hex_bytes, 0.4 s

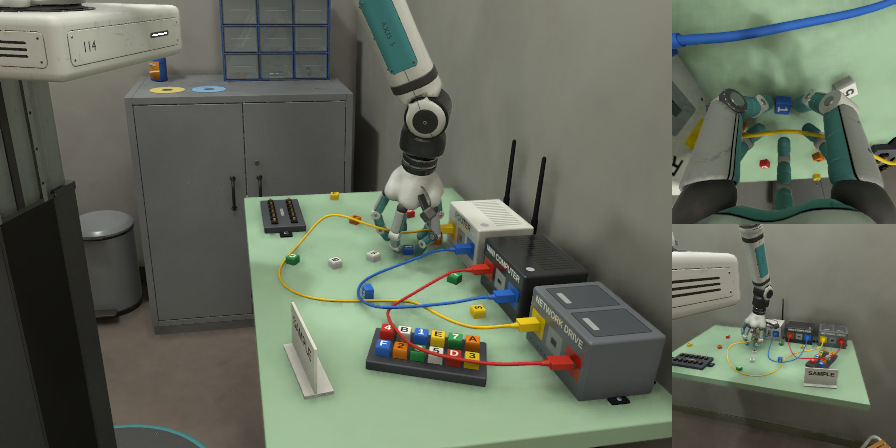R 136 447 1007, -6 97 22, -67 -20 72, 50, tips 0 -34 147, 31 -10 146, 19 26 146, -19 26 146, -32 -10 147. Base. Camera 472, 0 39 92, 100 -1 0

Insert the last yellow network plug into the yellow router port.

7DD846696800800800AE880080E7F1800800800800800800800800800800800800800800800
